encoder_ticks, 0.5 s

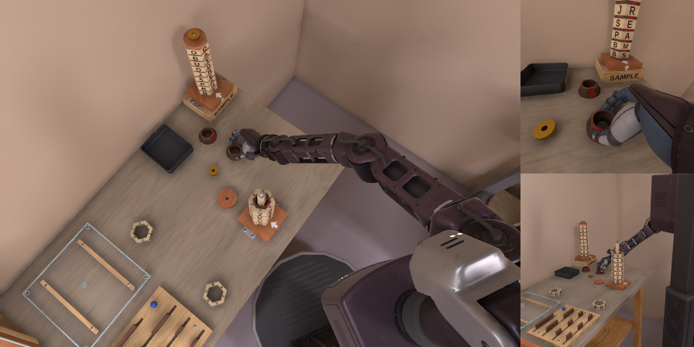R joints 57 3 -112 43 1 -13 140, 579 83 23, 5 58 -82, 100 -8 0, 38, tips 13 14 104, 20 64 105, 6 64 106, -8 34 55, -18 33 50. Torso joints 761. Base. Camera 150 176 1083, 29 -12 -95, -38 -92 0
2692,2085,769,2537,2061,1899,3646,38,13,14,104,20,64,105,6,64,106,-8,34,55,-18,33,50,761,0,0,2048

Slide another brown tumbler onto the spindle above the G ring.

2783,2157,735,2743,2135,1805,3620,20,14,34,101,19,54,104,5,55,103,-8,34,52,-17,33,46,761,0,0,2048
